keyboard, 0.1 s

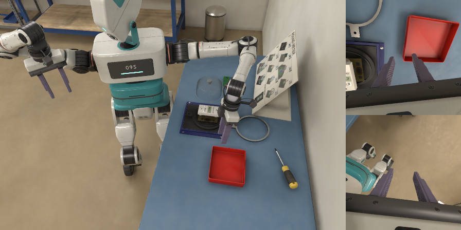R -478 707 774, 1 100 0, -88 0 -48, 56. L 175 960 721, -13 98 -15, 7 -14 -99, 49. Base. Camera 1057, -4 75 67, 100 5 0

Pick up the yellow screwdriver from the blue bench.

L> d20 f3 s10 q7 j2
